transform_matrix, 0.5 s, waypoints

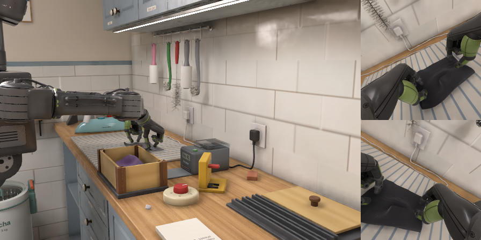R 614 90 38, 1 24 -97, 100 -6 0, 5, tips 15 33 124, 16 62 125, 6 44 74, -10 40 66, -21 39 60. L 594 219 39, -2 -24 -97, -100 7 0, 5, tips 15 -32 123, 16 -61 124, 7 -43 73, -10 -40 65, -21 -39 59. Base. Camera -101 -1233 406, 54 83 -17, 84 -55 -1
right matrix: 0.061 0.998 0.010 0.614 0.969 -0.062 0.239 0.090 0.239 -0.005 -0.971 0.038; gripper: 0.005; thumb: 0.015 0.033 0.124; index: 0.016 0.062 0.125; middle: 0.006 0.044 0.074; ring: -0.010 0.040 0.066; little: -0.021 0.039 0.060
left matrix: -0.064 -0.998 -0.019 0.594 -0.969 0.067 -0.240 0.219 0.241 0.003 -0.971 0.039; gripper: 0.005; thumb: 0.015 -0.032 0.123; index: 0.016 -0.061 0.124; middle: 0.007 -0.043 0.073; ring: -0.010 -0.040 0.065; little: -0.021 -0.039 0.059
base: 0.000 0.000 0.000

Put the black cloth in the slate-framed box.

right matrix: 0.061 0.998 0.010 0.614 0.969 -0.061 0.239 0.090 0.239 -0.004 -0.971 0.028; thumb: 0.015 0.032 0.124; index: 0.015 0.061 0.125; middle: 0.006 0.044 0.075; ring: -0.009 0.040 0.066; little: -0.021 0.039 0.059
left matrix: -0.063 -0.998 -0.019 0.594 -0.969 0.066 -0.239 0.219 0.240 0.003 -0.971 0.030; gripper: 0.011; thumb: 0.014 -0.028 0.124; index: 0.015 -0.065 0.125; middle: 0.006 -0.043 0.074
